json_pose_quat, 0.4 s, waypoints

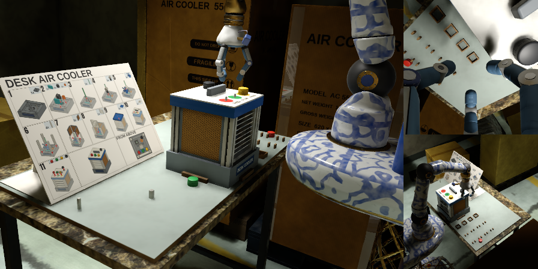R 456 8 263, 0 0 -100, 92 40 0, 48, tips 0 -31 146, 28 16 147, -28 16 146. Base. Camera -36 998 437, 48 -82 -32, -85 -52 6
{"arm": {"position": [0.456, 0.008, 0.263], "rotation": [0.002, 0.549, 0.836, 0.001], "gripper": 0.048, "thumb": [0.000, -0.031, 0.146], "index": [0.028, 0.016, 0.147], "middle": [-0.028, 0.016, 0.146]}, "base": [0.000, 0.000, 0.000]}

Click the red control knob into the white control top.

{"arm": {"position": [0.423, -0.114, 0.185], "rotation": [-0.001, 0.403, 0.915, -0.001], "thumb": [0.000, -0.032, 0.146]}}
